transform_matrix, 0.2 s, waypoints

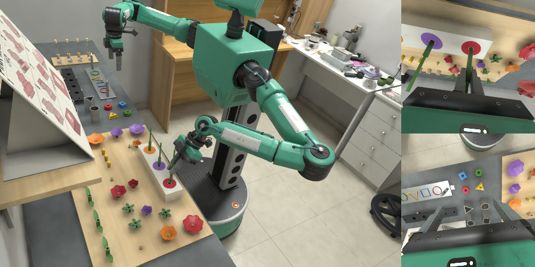R 496 -264 267, 0 0 -100, 2 100 0, 110. L 482 341 136, 57 0 -82, 1 100 0, 11. Base. Camera 881 1002 922, -47 -63 -62, -86 50 15
right matrix: -1.000 0.017 0.001 0.496 0.017 1.000 0.002 -0.264 -0.001 0.002 -1.000 0.267; gripper: 0.110
left matrix: -0.823 0.011 0.569 0.482 0.011 1.000 -0.003 0.341 -0.569 0.004 -0.823 0.136; gripper: 0.011
base: 0.000 0.000 0.000

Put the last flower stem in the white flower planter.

left matrix: -0.823 0.010 0.568 0.485 0.011 1.000 -0.003 0.341 -0.568 0.004 -0.823 0.133; gripper: 0.008
